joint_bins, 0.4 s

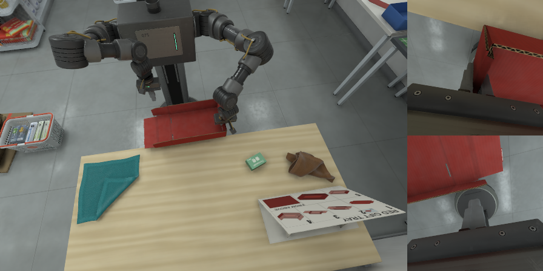R joints 119 8 -102 140 -67 8 42, 343 -86 164, 10 0 -99, -1 -100 0, 0. L joints 108 26 -129 94 -66 28 -26, 505 268 72, -26 1 -97, 1 -100 -1, 9. Torso joints 682. Base. Camera 1033 97 995, -45 5 -89, 15 99 -2

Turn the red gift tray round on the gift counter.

128 128 128 128 128 128 128 1 129 129 129 130 128 128 127 15 128 128 128 128
